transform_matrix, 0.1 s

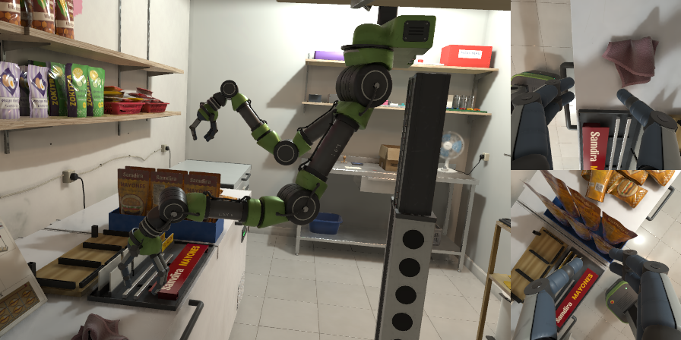R 725 -192 1312, 33 -28 -90, -65 -76 0, 38, tips 0 -28 146, 12 27 147, -12 27 147. L 585 514 979, -1 9 -100, 100 9 0, 62, tips 0 40 145, 12 -39 146, -12 -39 146. Base. Camera 69 1407 1477, 25 -95 -17, -96 -26 6
right matrix: 0.686 -0.649 0.329 0.725 -0.587 -0.761 -0.277 -0.192 0.430 -0.003 -0.903 1.312; gripper: 0.038; thumb: 0.000 -0.028 0.146; index: 0.012 0.027 0.147; middle: -0.012 0.027 0.147
left matrix: -0.088 0.996 -0.008 0.585 0.992 0.088 0.085 0.514 0.086 0.000 -0.996 0.979; gripper: 0.062; thumb: 0.000 0.040 0.145; index: 0.012 -0.039 0.146; middle: -0.012 -0.039 0.146
base: 0.000 0.000 0.000

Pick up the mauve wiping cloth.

right matrix: 0.687 -0.649 0.326 0.729 -0.588 -0.761 -0.276 -0.192 0.427 -0.001 -0.904 1.311
left matrix: -0.087 0.996 -0.012 0.588 0.992 0.088 0.086 0.513 0.087 -0.004 -0.996 0.978; index: 0.012 -0.040 0.146; middle: -0.012 -0.040 0.146
base: 0.026 -0.004 0.022
